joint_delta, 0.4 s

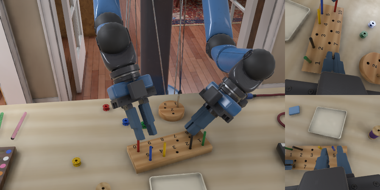R joints -14 62 53 14 -76 -20, 820 23 90, 53 38 -75, 58 -82 0, 21. L joints 6 48 68 43 -96 -58, 740 137 38, 31 -64 -70, -90 -43 -1, 4. Torso joints 414. Camera 1280 58 537, -80 -7 -60, -9 100 0

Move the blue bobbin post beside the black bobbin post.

R495523411502564487500 L498500488494503497503
